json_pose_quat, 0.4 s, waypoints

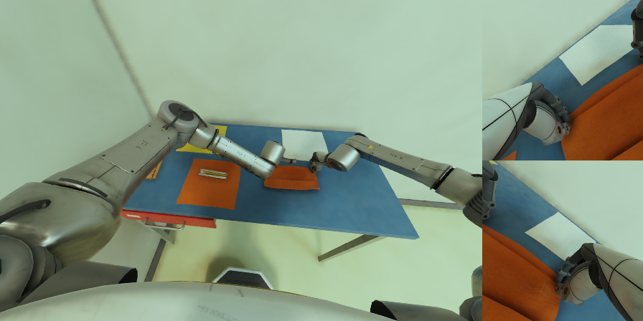R 644 -300 148, -3 0 -100, 100 0 -3, 1, tips 18 45 132, 24 61 135, 6 63 135, -11 60 132. L 645 -83 148, -4 0 -100, -100 -1 4, 1, tips 18 -44 132, 24 -60 134, 7 -62 134, -11 -59 131. Base. Head 6 50. Camera 133 6 796, 64 7 -77, 11 -99 0
{"right": {"position": [0.644, -0.300, 0.148], "rotation": [0.009, -0.706, -0.708, 0.012], "gripper": 0.001, "thumb": [0.018, 0.045, 0.132], "index": [0.024, 0.061, 0.135], "middle": [0.006, 0.063, 0.135], "ring": [-0.011, 0.060, 0.132]}, "left": {"position": [0.645, -0.083, 0.148], "rotation": [0.016, 0.711, -0.703, -0.014], "gripper": 0.001, "thumb": [0.018, -0.044, 0.132], "index": [0.024, -0.060, 0.134], "middle": [0.007, -0.062, 0.134], "ring": [-0.011, -0.059, 0.131]}, "base": [0.000, 0.000, 0.000], "head": [0.106, 0.874]}

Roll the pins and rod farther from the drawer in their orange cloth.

{"right": {"position": [0.643, -0.300, 0.151], "rotation": [0.066, -0.702, -0.705, 0.069], "gripper": 0.014, "thumb": [0.016, 0.034, 0.134], "index": [0.025, 0.067, 0.135], "middle": [0.006, 0.068, 0.135], "ring": [-0.011, 0.068, 0.132]}, "left": {"position": [0.642, -0.083, 0.151], "rotation": [0.070, 0.707, -0.700, -0.069], "gripper": 0.013, "thumb": [0.016, -0.034, 0.134], "index": [0.024, -0.067, 0.136], "middle": [0.007, -0.067, 0.136], "ring": [-0.011, -0.067, 0.131]}, "head": [0.107, 0.874]}
